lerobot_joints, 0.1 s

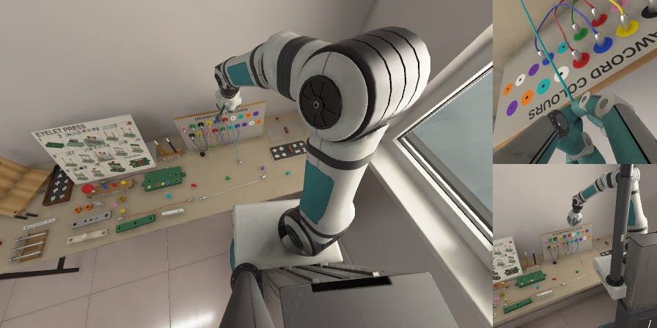R joints -24 12 110 -10 34 20, 596 215 302, 41 8 -91, 89 17 42, 30, tips 0 28 100, 5 1 143, 12 17 147, -12 16 146, -6 1 143. Torso joints 709. Base. Camera 6 182 837, 48 -4 -88, -8 -100 0
{"j1.pos": -24.1, "j2.pos": 12.0, "j3.pos": 110.3, "j4.pos": -9.8, "j5.pos": 34.0, "j6.pos": 20.3, "grip.pos": 19, "thumb_x.pos": 0.0, "thumb_y.pos": 28.0, "thumb_z.pos": 100.3, "index_x.pos": 5.2, "index_y.pos": 0.6, "index_z.pos": 143.4, "middle_x.pos": 12.1, "middle_y.pos": 16.8, "middle_z.pos": 146.7, "ring_x.pos": -12.0, "ring_y.pos": 16.4, "ring_z.pos": 146.4, "little_x.pos": -5.9, "little_y.pos": 1.3, "little_z.pos": 143.5, "t1.pos": 709.1, "forward.pos": 0.0, "left.pos": 0.0, "turn_left.pos": 0.0}

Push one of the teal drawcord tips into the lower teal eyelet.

{"j1.pos": -23.1, "j2.pos": 17.5, "j3.pos": 103.7, "j4.pos": -7.1, "j5.pos": 38.4, "j6.pos": 17.2, "grip.pos": 19, "thumb_x.pos": 0.0, "thumb_y.pos": 27.9, "thumb_z.pos": 100.8, "index_x.pos": -7.2, "index_y.pos": 2.1, "index_z.pos": 136.2, "middle_x.pos": 12.0, "middle_y.pos": 16.2, "middle_z.pos": 147.1, "ring_x.pos": -11.2, "ring_y.pos": 17.0, "ring_z.pos": 146.4, "little_x.pos": 7.9, "little_y.pos": 2.0, "little_z.pos": 134.4, "t1.pos": 709.1, "forward.pos": 0.0, "left.pos": -0.1, "turn_left.pos": 0.0}
